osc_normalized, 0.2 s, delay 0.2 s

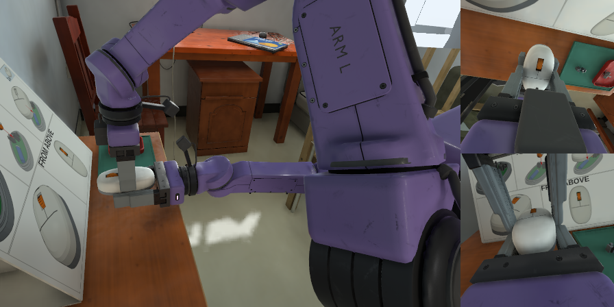R 513 315 830, 31 95 -1, 95 -31 0, 61. L 508 299 866, 0 0 -100, 95 -32 0, 57. Base. Camera 45 455 1235, 62 -57 -54, -61 -79 12

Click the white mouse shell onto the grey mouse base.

[0.000, 0.000, 0.000, 0.000, 0.000, 0.000, -0.08, -0.001, -0.001, 0.006, 0.000, 0.000, 0.000, -0.01, 0.000, 0.000, 0.000]
